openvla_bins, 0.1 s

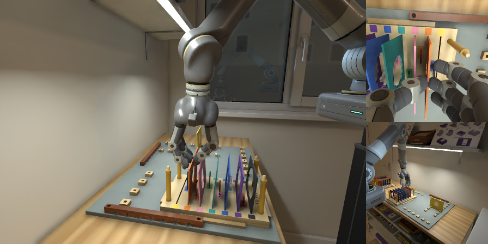R 31 97 563, -3 94 33, -98 -10 19, 0, tips 0 -10 174, 30 18 178, 0 11 176, -30 18 178. Base. Camera 361, 1 -98 -21

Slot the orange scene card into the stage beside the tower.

128 130 129 126 128 129 0 128 128 128 128 128 128 128 128 128 128 128 128 128 128 128
